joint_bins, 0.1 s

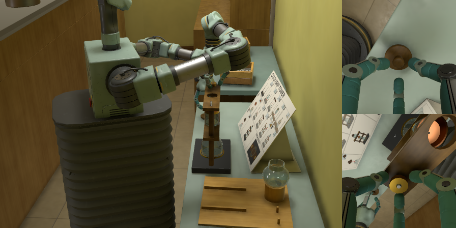R joints 104 8 -84 98 -115 118 64, 419 41 294, 0 -1 -100, -98 20 0, 38, tips 0 -27 146, 24 13 147, -23 14 146. L joints 69 54 -80 101 -136 103 58, 483 321 63, 0 0 -100, 71 71 0, 34, tips 0 25 146, 21 -13 146, -22 -13 147. Torso joints 325. Base. Camera -118 -1537 933, 20 88 -42, 97 -24 -4

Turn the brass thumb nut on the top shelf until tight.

128 128 128 128 128 128 128 56 128 130 128 126 127 128 130 127 128 128 128 128 128 128 128 128 61 128 128 128 128 128 128 128 128 128 128 128 128 128
